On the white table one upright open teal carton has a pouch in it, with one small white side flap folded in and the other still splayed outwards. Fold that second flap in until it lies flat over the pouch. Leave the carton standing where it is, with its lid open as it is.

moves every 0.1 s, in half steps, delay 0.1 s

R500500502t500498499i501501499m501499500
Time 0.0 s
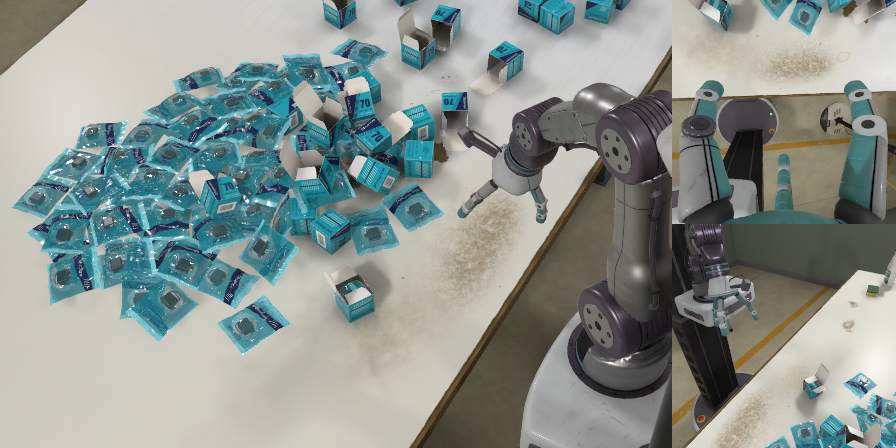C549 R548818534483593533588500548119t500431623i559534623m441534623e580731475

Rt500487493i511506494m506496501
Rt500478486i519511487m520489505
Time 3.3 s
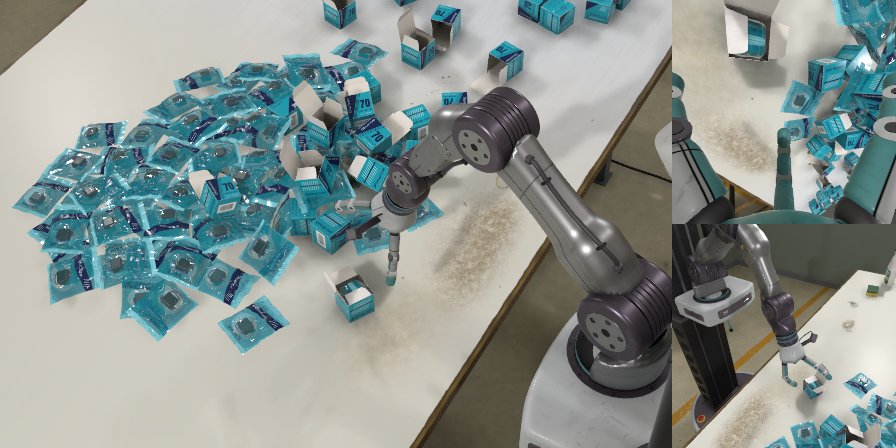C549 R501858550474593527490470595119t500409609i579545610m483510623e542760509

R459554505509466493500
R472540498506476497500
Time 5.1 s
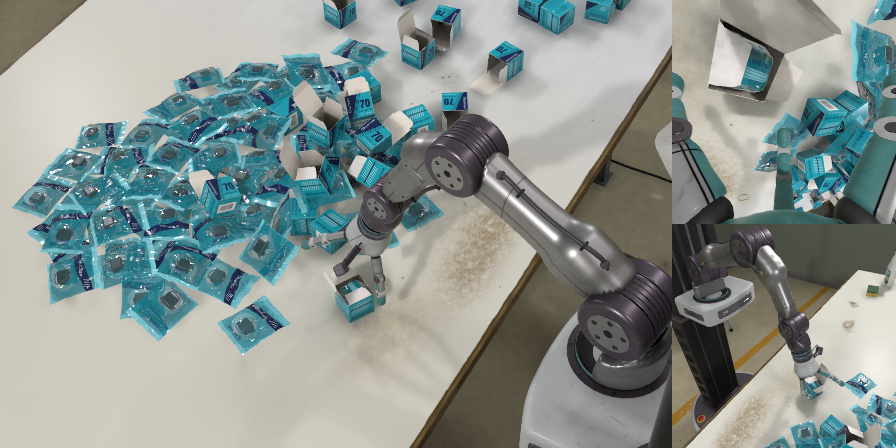C549 R490873549472593524461466586119t500409609i579545610m483510623e533774512

R482526486497492496500
R481522487497492496500
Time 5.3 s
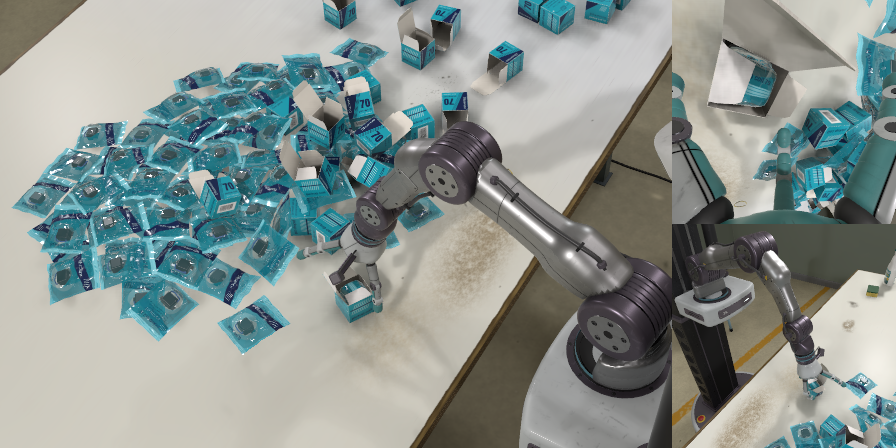C549 R488876547474594522458468585119t500409609i579545610m483510623e531777512

R483514488498494498500
R487508490498496500500
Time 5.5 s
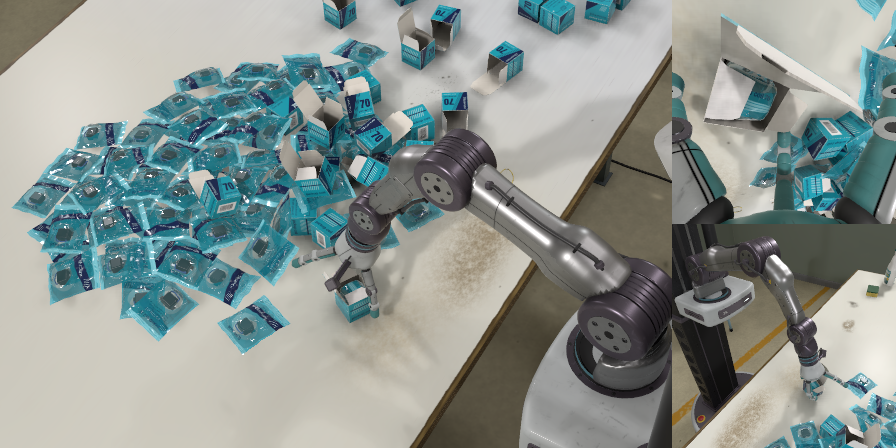C549 R486879546475595520455470584119t500409609i579545610m483510623e529780511

R493500493500498500500
R497494496500498500500
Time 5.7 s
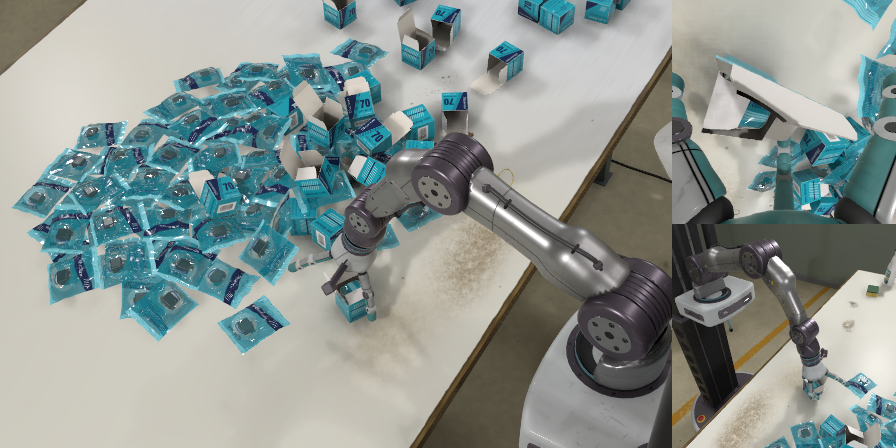C549 R484880545475595520454471583119t500409609i579545610m483510623e528782511

R501488496
R503482496
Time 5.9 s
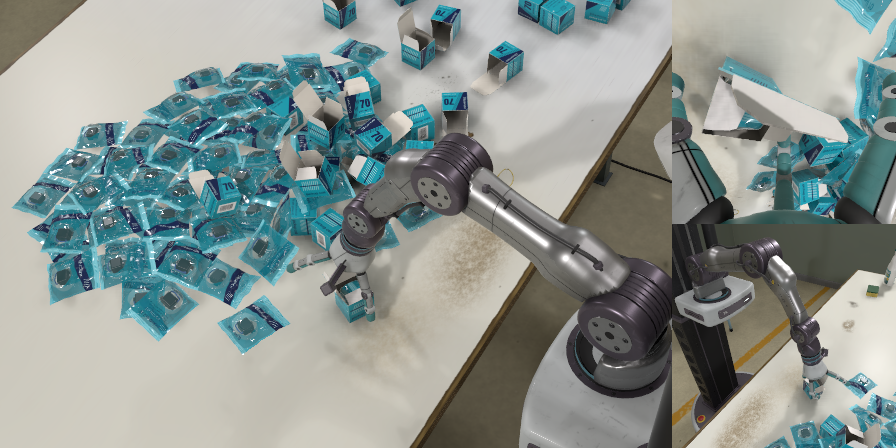C549 R484879544475595519453471583119t500409609i579545610m483510623e528781510

R503478496
R502476498
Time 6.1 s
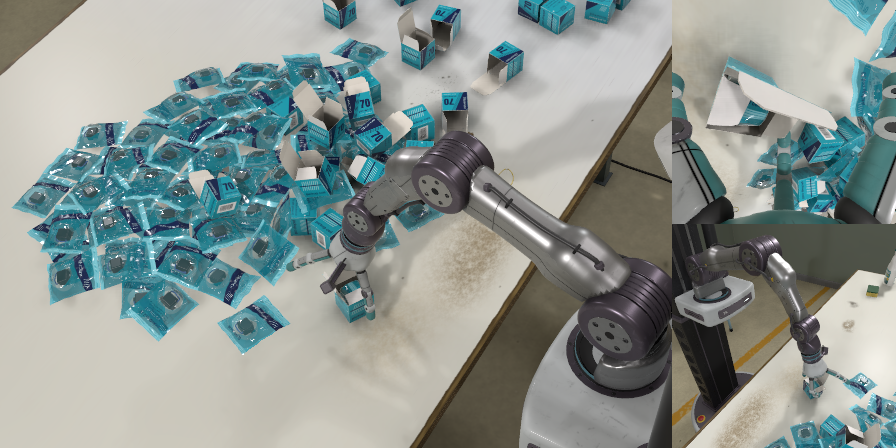C549 R484877544475595519453470583119t500409609i579545610m483510623e528780510

R504478497500498500500
R503480494
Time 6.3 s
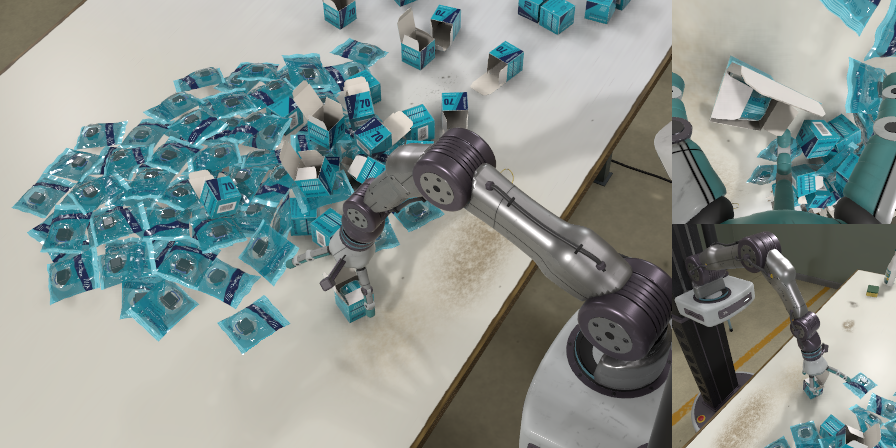C549 R484875544475595519453471583119t500409609i579545610m483510623e529778509

R503484490
R506488487500498500500
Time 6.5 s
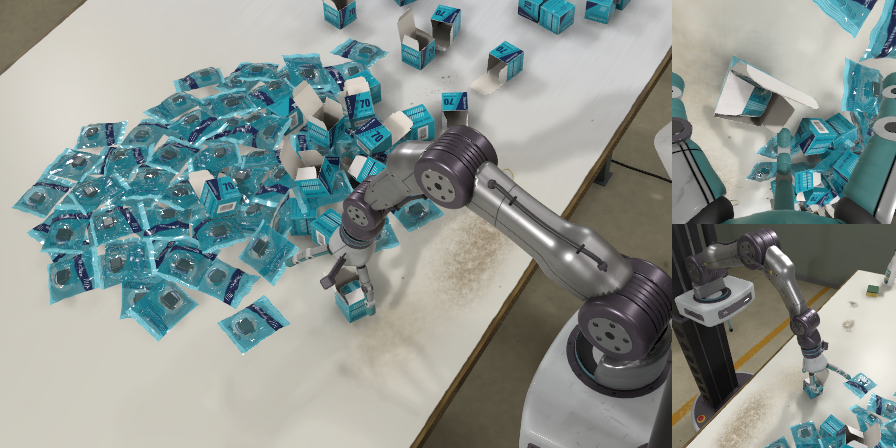C549 R484873543475595519452470583119t500409609i579545610m483510623e529776509

R506492485
R507496481500496500500
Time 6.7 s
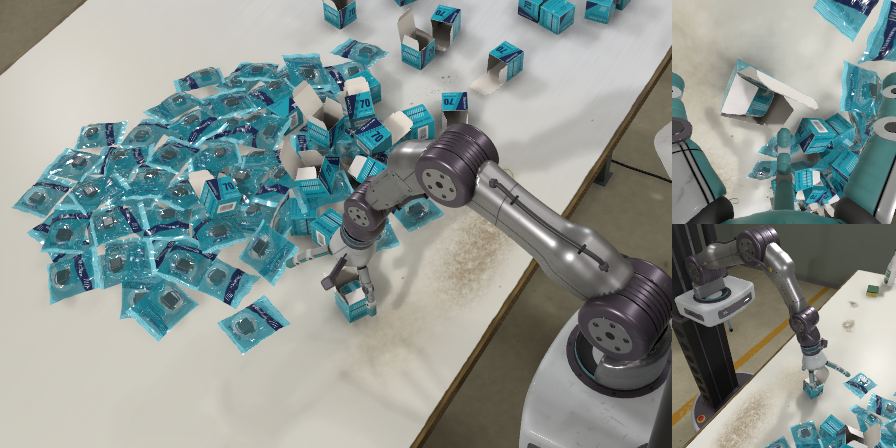C549 R484872542475595519452470582119t500409609i579545610m483510623e530775508

R507498479
R509500477500496500500
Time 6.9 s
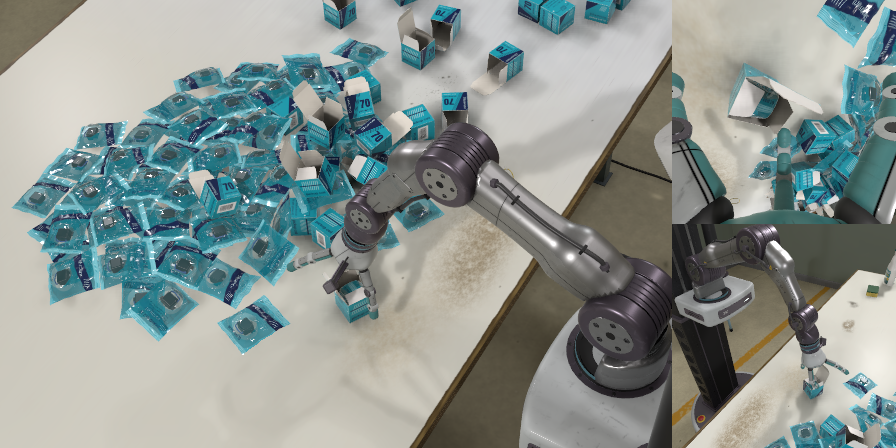C549 R485872539474595519450470581119t500409609i579545610m483510623e530773507

R509502479
R507506481500496500500
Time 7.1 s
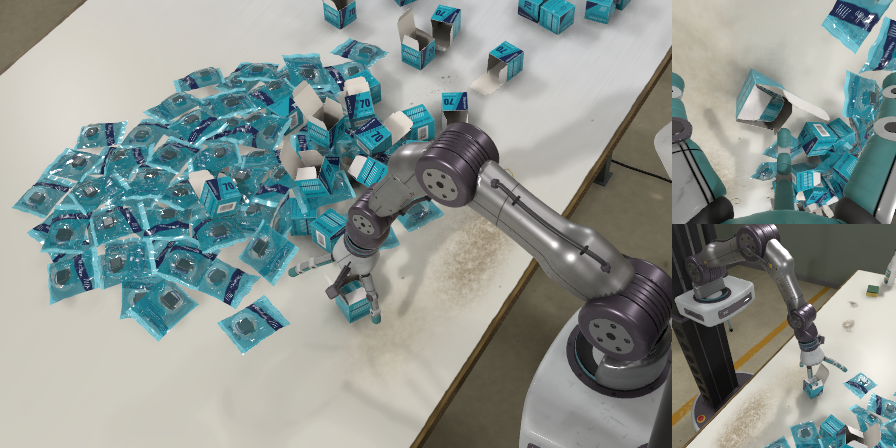C549 R486872537474595519449470581119t500409609i579545610m483510623e530772506

R504508484
R502510486500498500500
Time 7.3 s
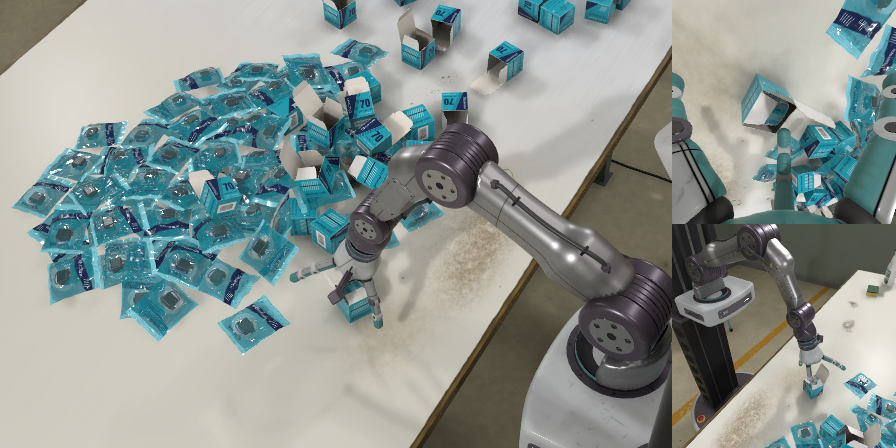C549 R486873535474595518448470580119t500409609i579545610m483510623e529772505

R499508490500498500500
R499506494500498500500
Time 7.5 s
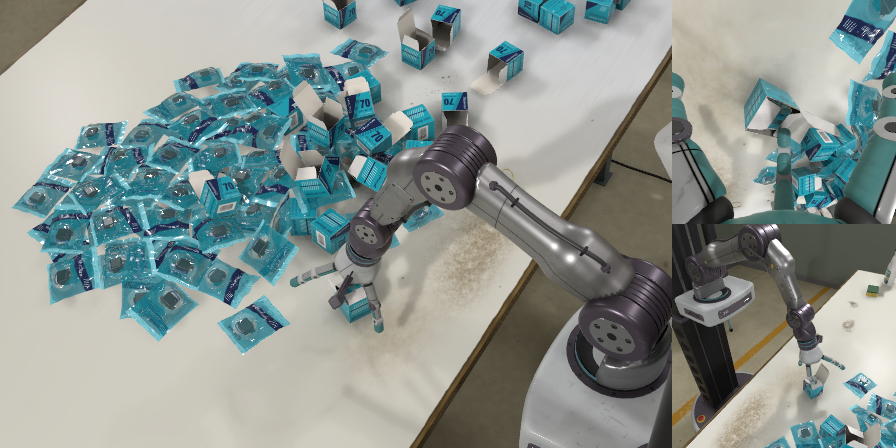C549 R486874534474595518448470580119t500409609i579545610m483510623e529772505

R499504496
hold
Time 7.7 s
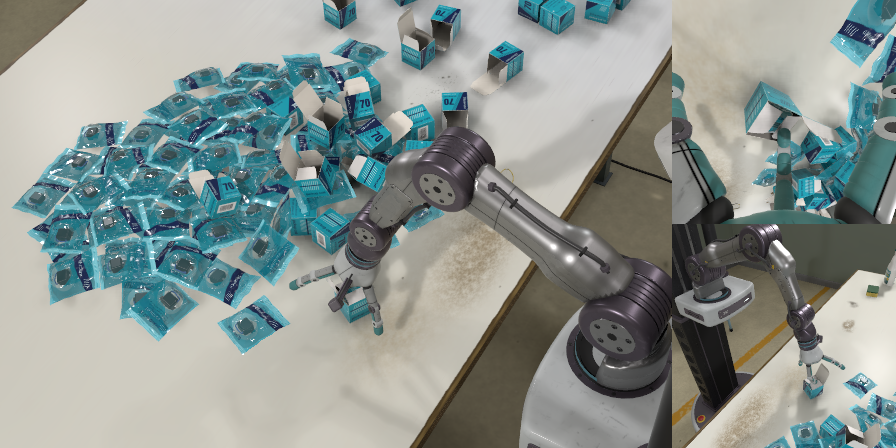C549 R486874533474595518447470580119t500409609i579545610m483510623e528773505

hold
hold
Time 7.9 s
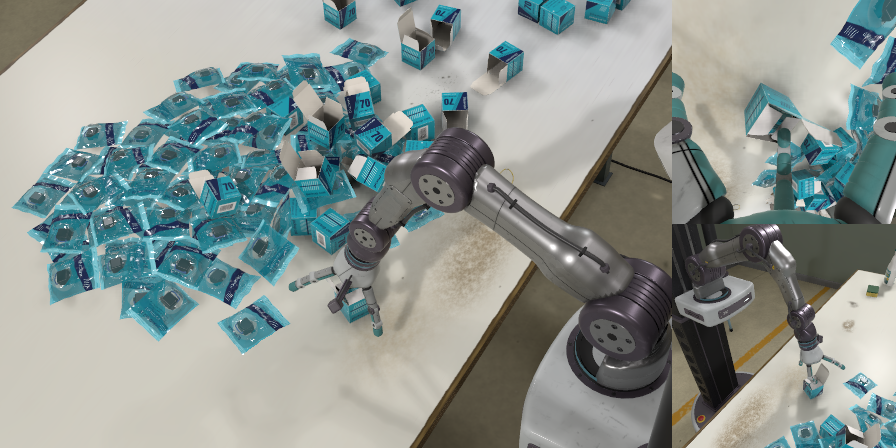C549 R485875533474595518447470579119t500409609i579545610m483510623e528773505

R502500500
R502502500
hold
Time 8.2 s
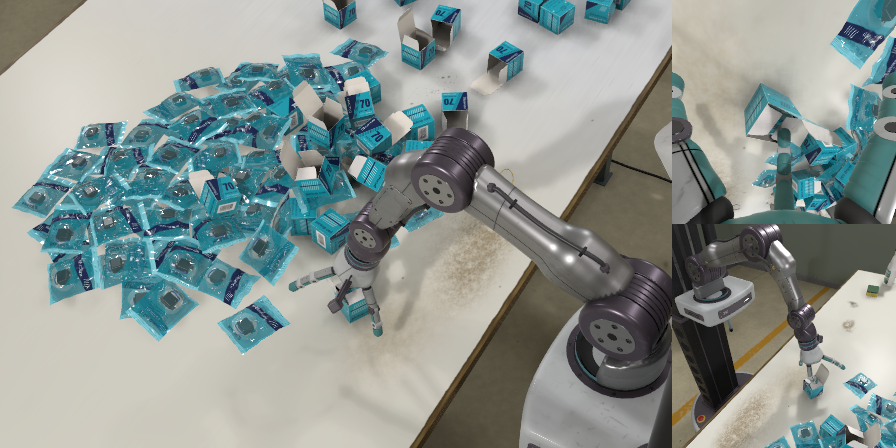C549 R485875533474595518447470579119t500409609i579545610m483510623e528773505

R502500502
hold
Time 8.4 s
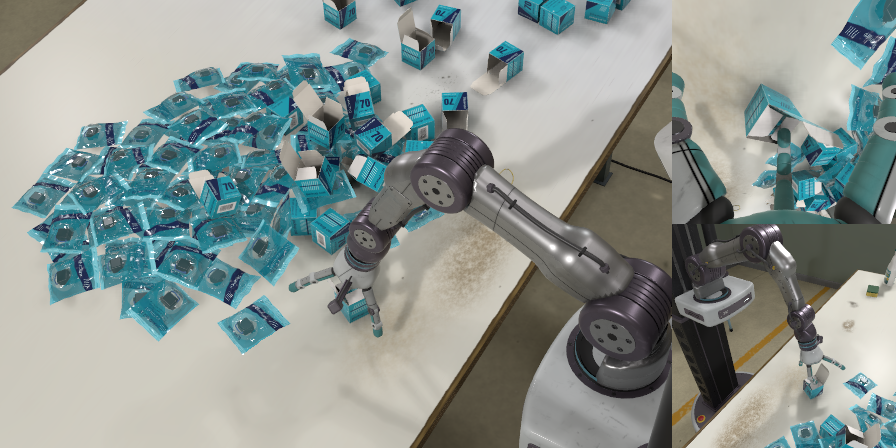C549 R485875533474595518447470579119t500409609i579545610m483510623e528773505

R504500501
hold
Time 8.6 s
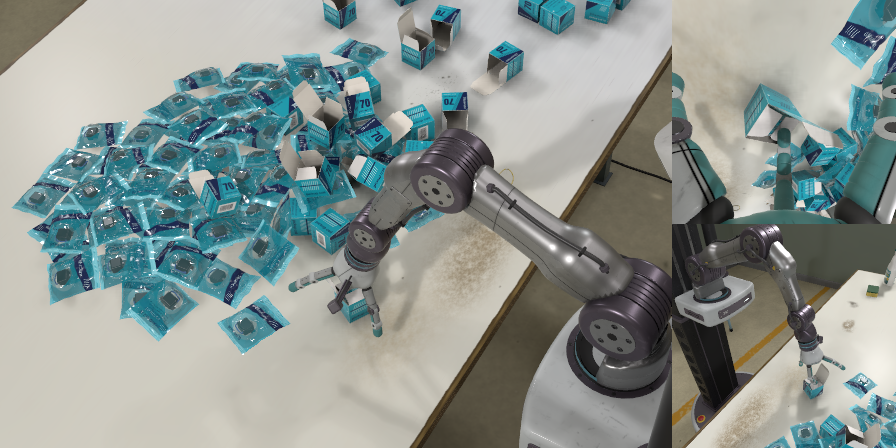C549 R485875533474595518447470579119t500409609i579545610m483510623e528774505

hold
R506482501501500504500t500511508i479488512m481511503
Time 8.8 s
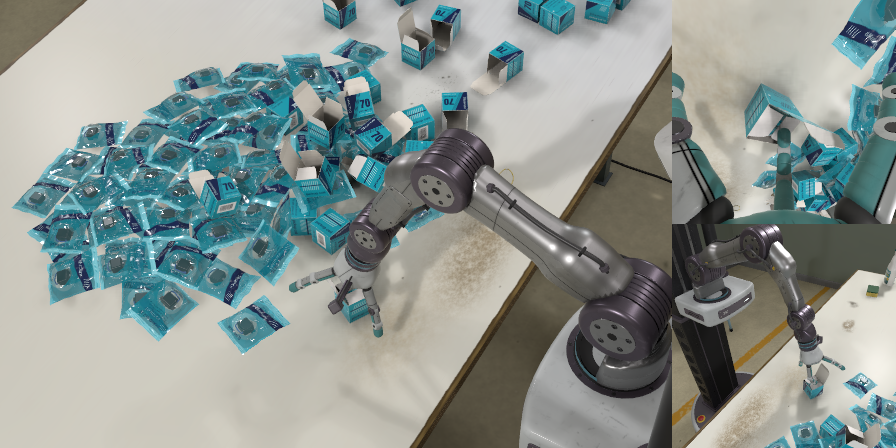C549 R485875533474595518447470579119t500409609i579545610m483510623e528774505

R514464498505500507500t500522514i481489513m457525500
R527450491507502511500
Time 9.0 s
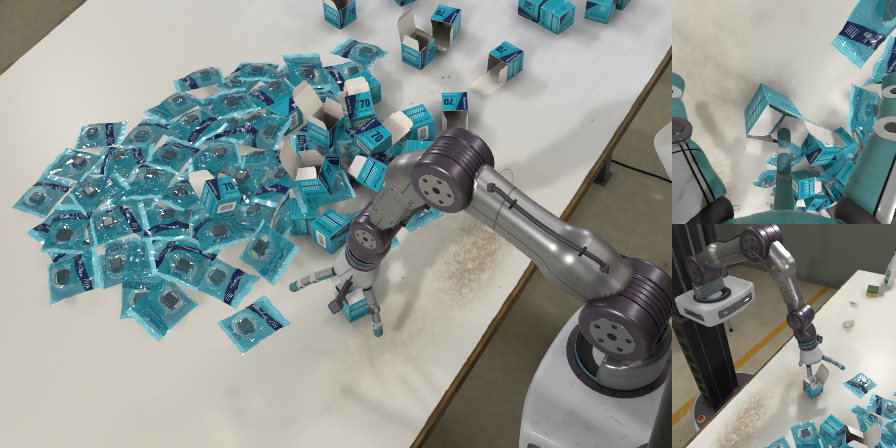C549 R485874533473594519447469579119t500411611i575544612m481511624e528772505

R538442487508502513500
R549442480510502513500
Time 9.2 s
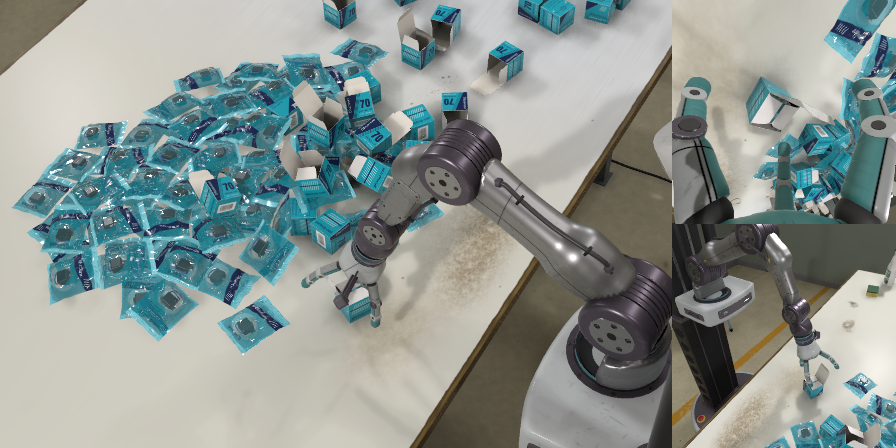C549 R488869532469593521449465579119t500427621i562536621m451528627e531767503

R556450475510502513500
R558456471510504515500
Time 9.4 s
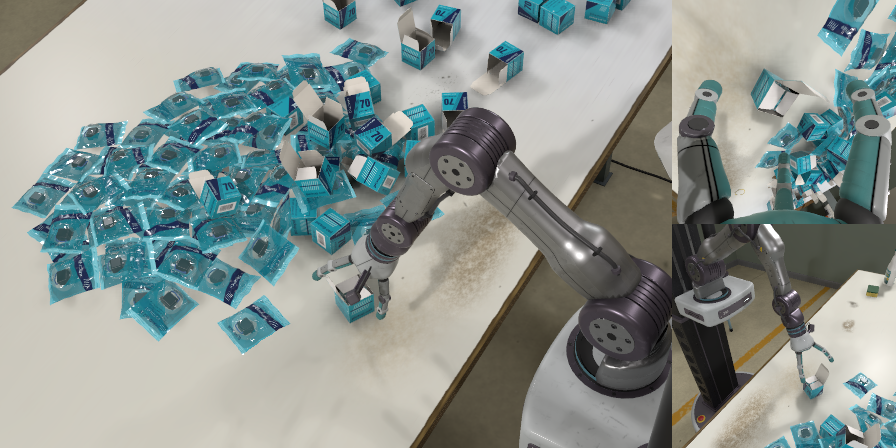C549 R493862530464590525452459578119t500431623i560535623m442534624e535760501

R558462471508504513500
R549472478507502509500
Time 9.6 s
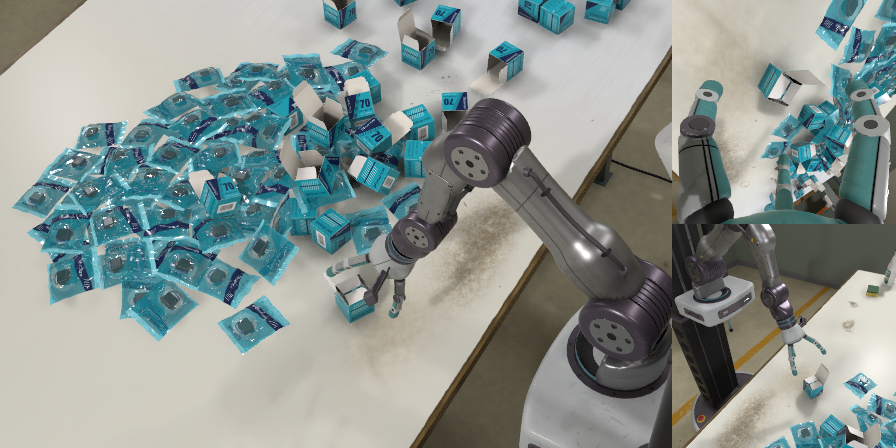C549 R498857527459587529455454576119t500431623i560534623m441534623e539754499

R534482484505500507500
R517492492503500504500
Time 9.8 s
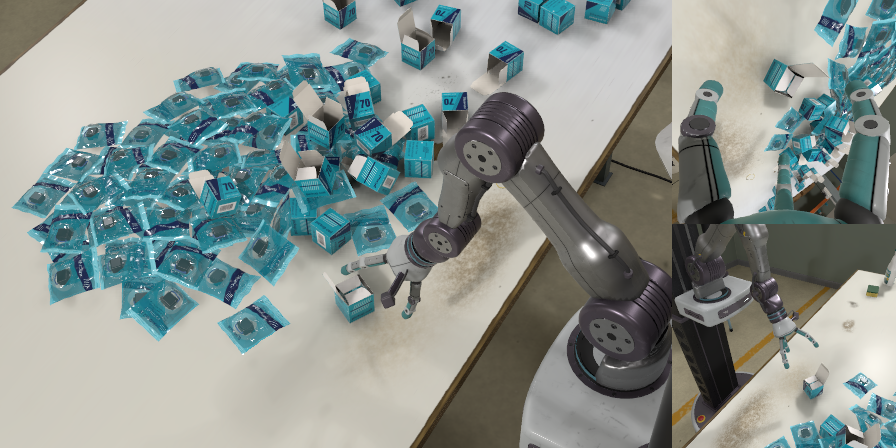C549 R504854524456584532458450575119t500431623i560534623m441534623e542751497

hold
hold
